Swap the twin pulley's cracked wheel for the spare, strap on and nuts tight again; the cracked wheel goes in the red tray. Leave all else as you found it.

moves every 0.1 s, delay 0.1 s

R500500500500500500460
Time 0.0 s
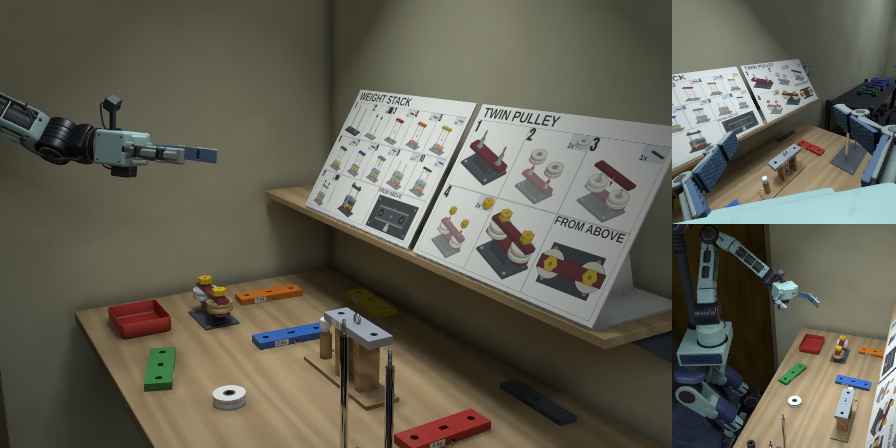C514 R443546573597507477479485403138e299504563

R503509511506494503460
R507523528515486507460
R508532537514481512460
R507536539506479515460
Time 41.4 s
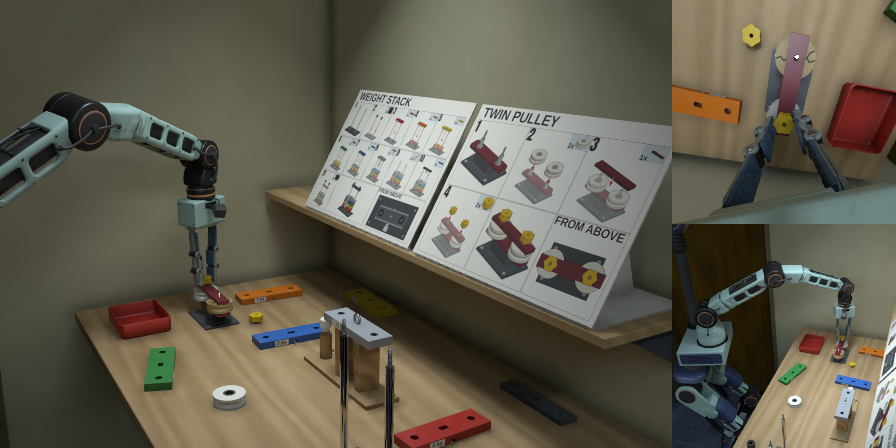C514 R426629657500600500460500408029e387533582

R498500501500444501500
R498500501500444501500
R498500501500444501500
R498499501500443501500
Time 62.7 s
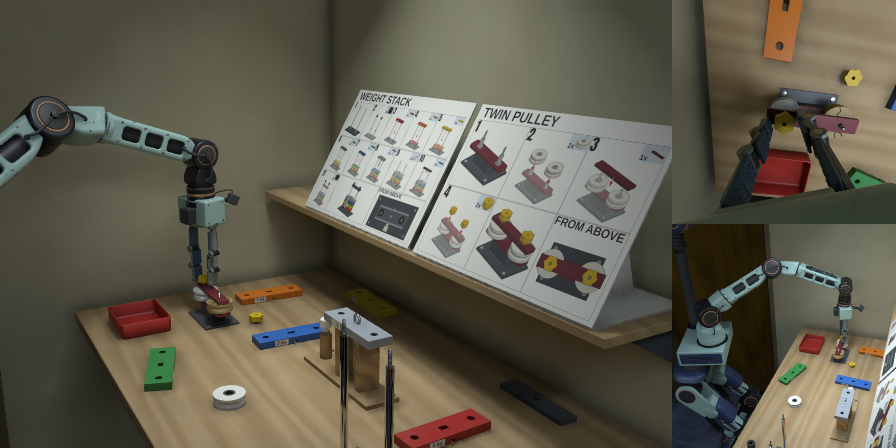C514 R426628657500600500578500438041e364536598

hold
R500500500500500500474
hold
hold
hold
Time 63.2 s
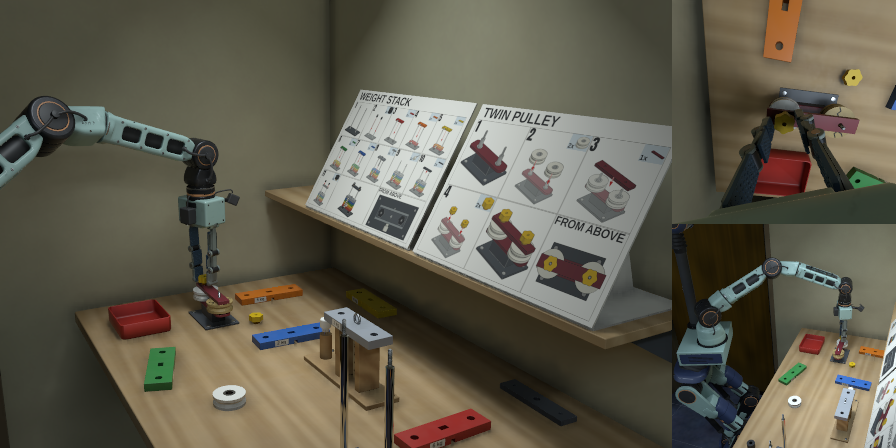C514 R426628657500600500578500438030e364536598

hold
hold
R500500500500498500500
R500500500500481500500
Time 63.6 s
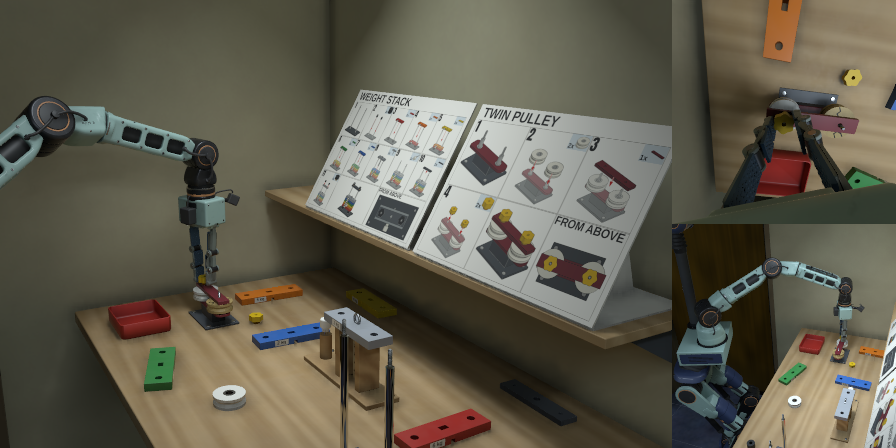C514 R426628657500600500579500438029e364536598

R500500500500458500500e503498497
R500500500500447500500
R499500500500445500500
R499500500500443500500
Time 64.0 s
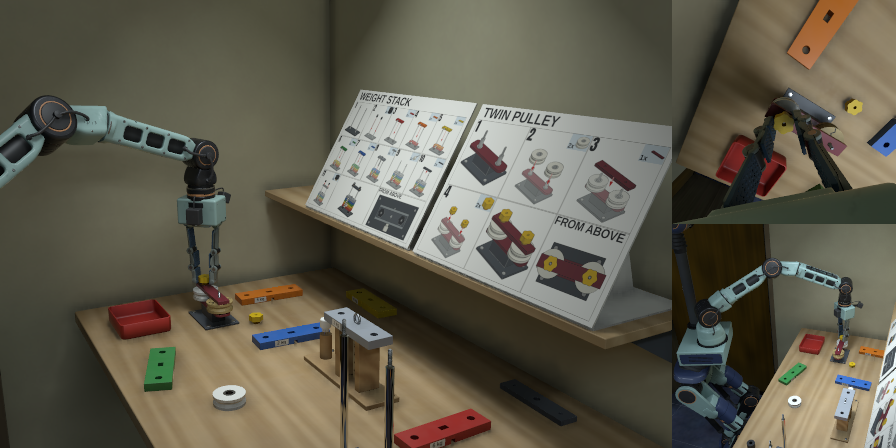C514 R426628657500600500599500485029e366535597

R499500500500443500500
R499500500501443500500
R499500500501444500500
R499500500500443500500
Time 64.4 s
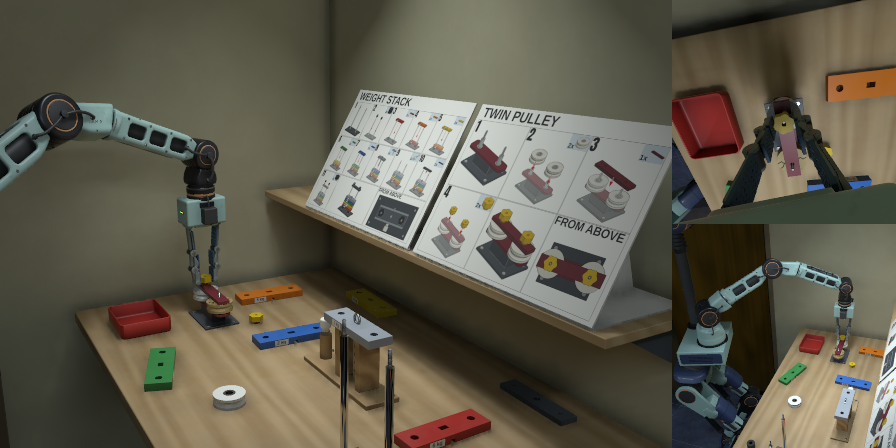C514 R426628657500600500568500573029e370533593

R499500500500444500500
R499500500500444500500
R499500499500444501500
R499500499500443501500
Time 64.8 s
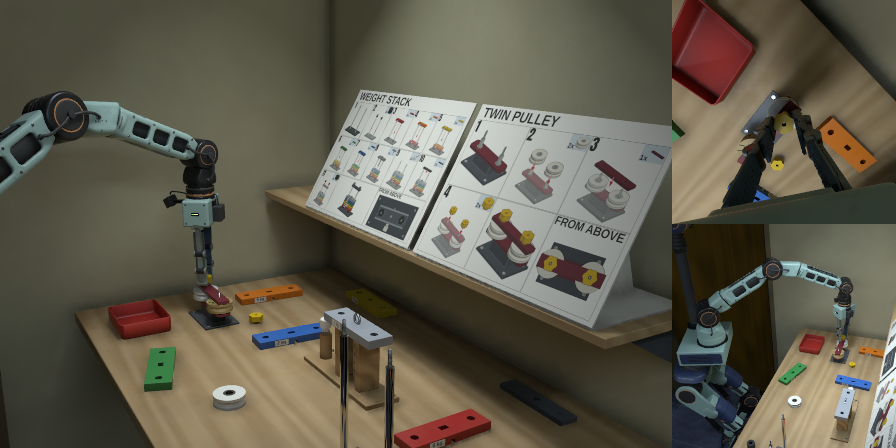C514 R426628657501600500489500599029e374531590

R499500499500444500500
R499500499500444500500
R500499499500443501500
R500499499500443501500
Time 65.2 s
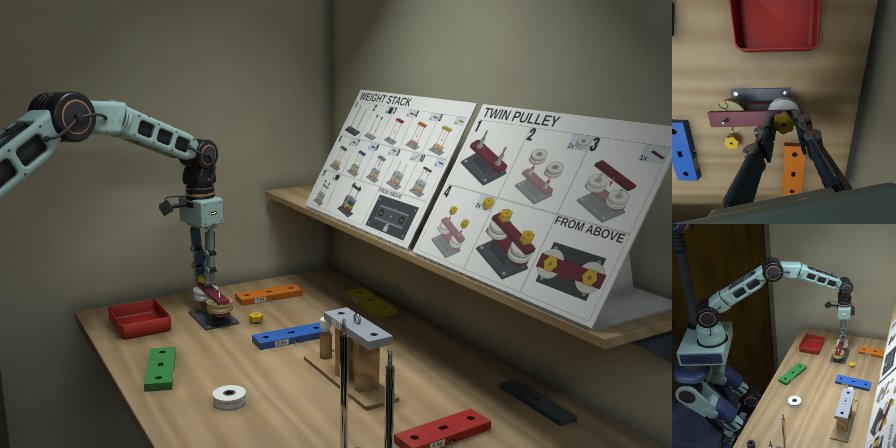C514 R426628657500600500418500557029e379531587

R500499499500444500500
R500499499500444500500
R500499499500444500500
R500499499500443500500
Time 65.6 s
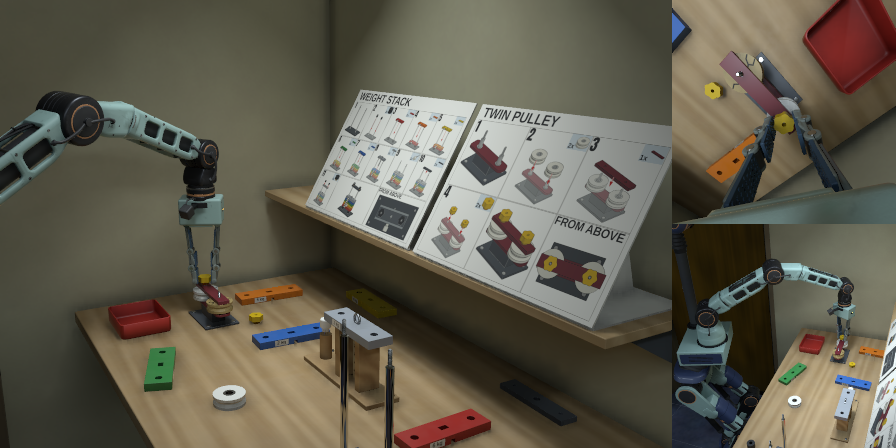C514 R426628657500600500403500475029e383531584

R500499500500443500500
R500499500500443500500
R500499500500444500500
R500498500500444500500
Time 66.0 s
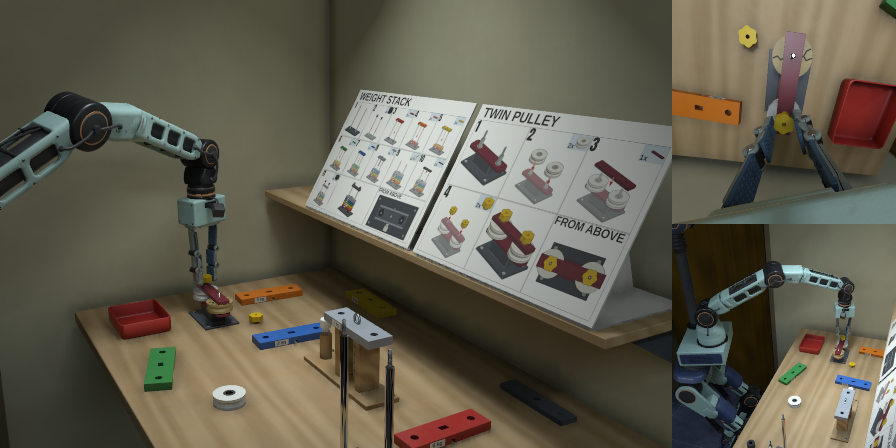C514 R426628657500600500457500410029e387533582

R500498500501444500500
R500497500501443500500
R500497500500443500500
R500497500501443500500
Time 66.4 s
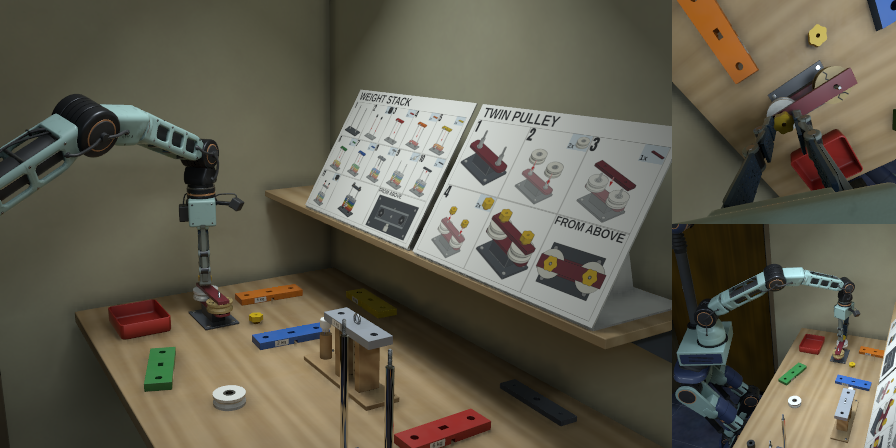C514 R426628657500600500529500404029e390534580

R500498500501445500500
R500500500500463500500
R500500500500486500500
hold
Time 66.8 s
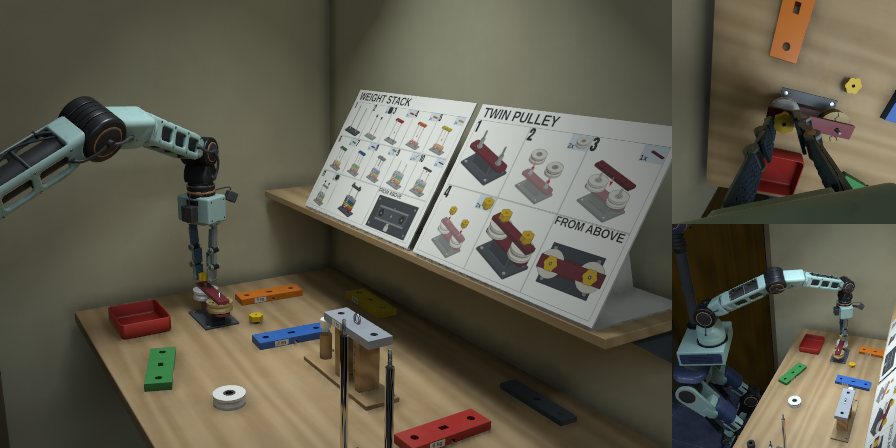C514 R426627657500600500586500449029e394535578

hold
R500492500
R498484501500503500500
R491484509500520500500
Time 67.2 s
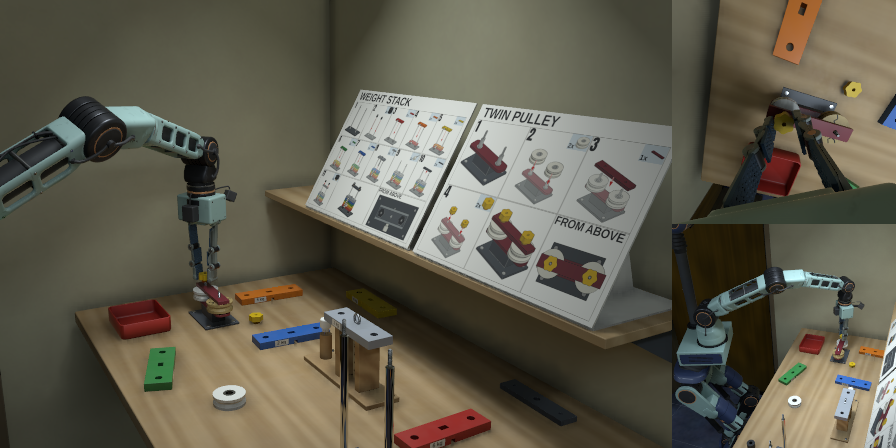C514 R426626657500600500587500451029e394535577

R484491518499539500500
R482498521499547500500
R484502518500548500500
R487506515500548500500
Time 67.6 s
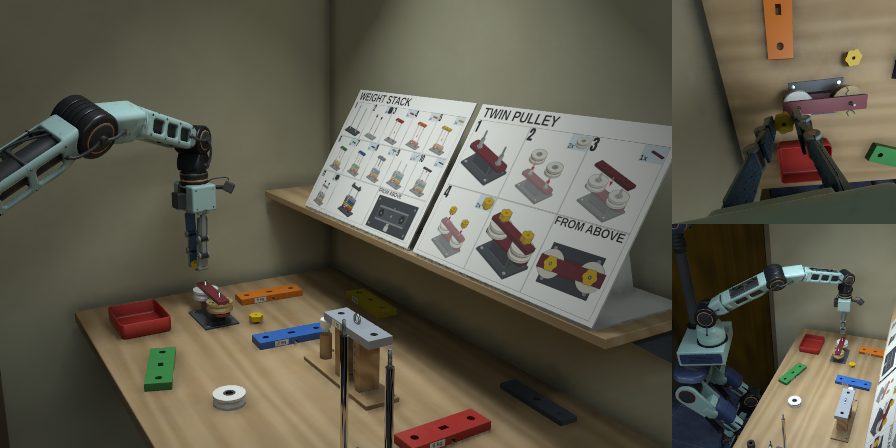C514 R420622664500600500547500412029e386535585

R489511513500548500500
R491516510500547500500
R494519507501547500500
R496525504501548500500
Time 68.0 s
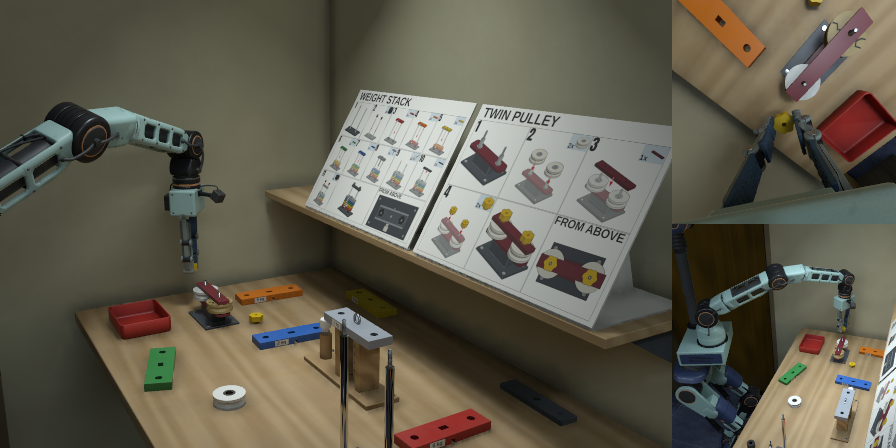C514 R415626669500600500485500401029e383538589

R497530503500549500500
R499532502500548500500
R500531500500544500500
R500524499500527500500
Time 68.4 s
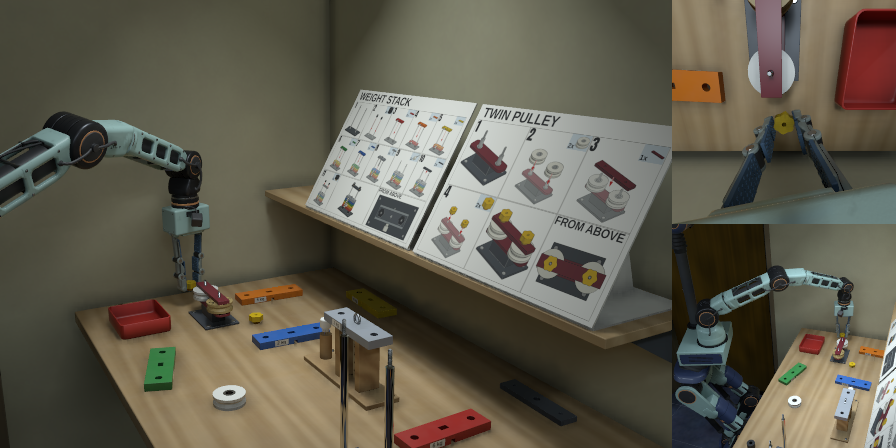C514 R414640670500600500417500444029e380544594

R500515500500509500500
R500507500
hold
R500500499500500500500
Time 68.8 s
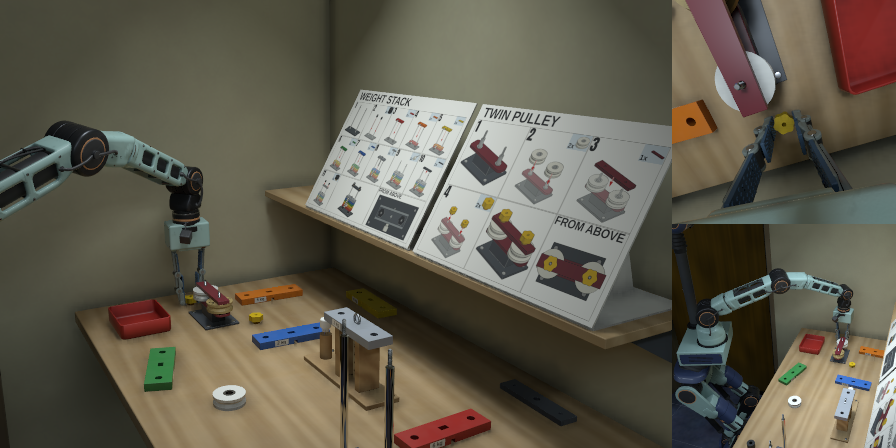C514 R414646670500600500409500458029e380546595

hold
R500500500500500500515
hold
hold
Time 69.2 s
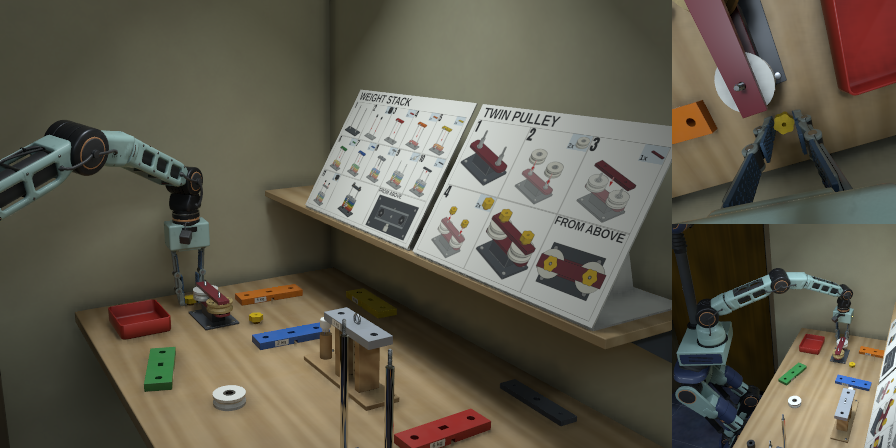C514 R414646670500600500409500458034e380546595

hold
R500497500500504500500
R500484500500522500500
R500470500500540500500
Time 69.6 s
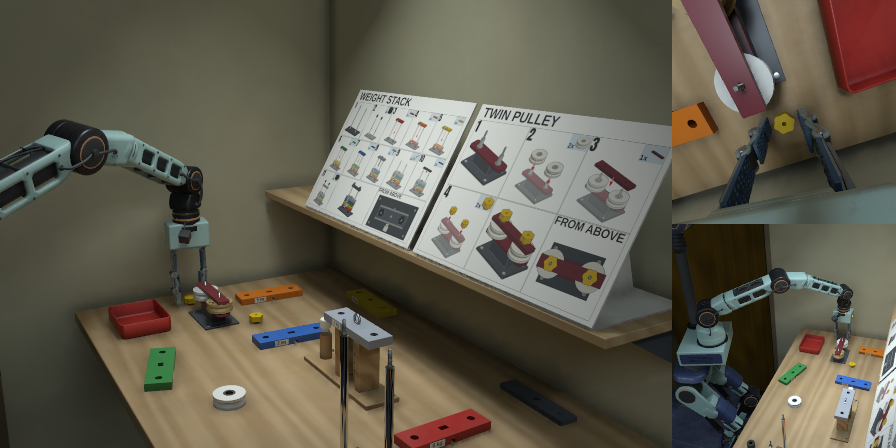C514 R414643670500600500404500471044e379544595

R500462500500549500500
R500463500500550501500
R501465499500551501500
R502470497499550500500
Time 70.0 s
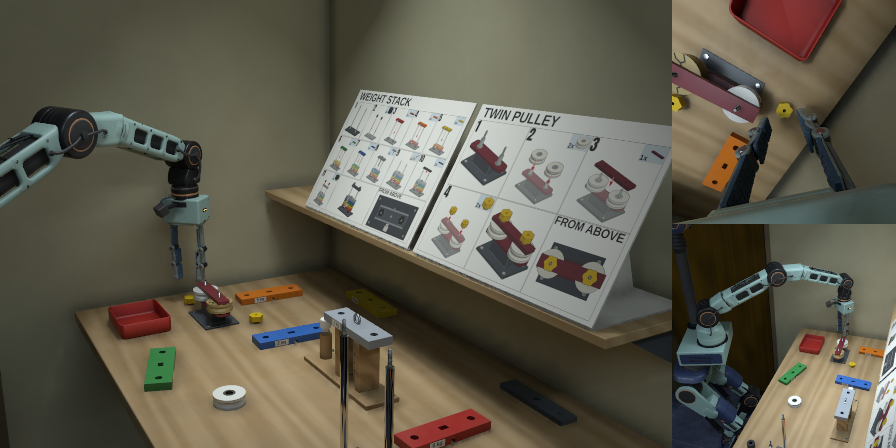C514 R414627670500600501411500545044e375537593

R505476494499550500500
R507482491500551501500
R509488487500549501500
R512494484500550500500
